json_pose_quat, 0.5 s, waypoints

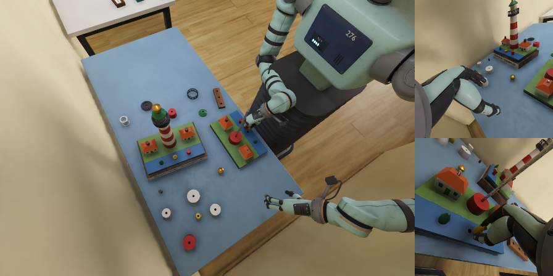R 318 13 50, 1 -1 -100, 93 -36 1, 6, tips 13 26 105, 13 51 106, 6 37 53. L 458 303 200, -13 -42 -90, -96 30 0, 59, tips 13 -3 105, 18 -75 106, 4 -75 105. Base. Camera 712 222 819, -24 -31 -92, -85 52 5
{"right": {"position": [0.318, 0.013, 0.050], "rotation": [0.005, 0.823, 0.568, 0.001], "gripper": 0.006, "thumb": [0.013, 0.026, 0.105], "index": [0.013, 0.051, 0.106], "middle": [0.006, 0.037, 0.053]}, "left": {"position": [0.458, 0.303, 0.200], "rotation": [0.182, 0.578, -0.784, 0.133], "gripper": 0.059, "thumb": [0.013, -0.003, 0.105], "index": [0.018, -0.075, 0.106], "middle": [0.004, -0.075, 0.105]}, "base": [0.000, 0.000, 0.000]}

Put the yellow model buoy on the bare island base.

{"right": {"position": [0.322, 0.021, 0.040], "rotation": [0.008, 0.823, 0.568, 0.002], "gripper": 0.000, "thumb": [0.014, 0.040, 0.101], "index": [0.015, 0.037, 0.101]}}
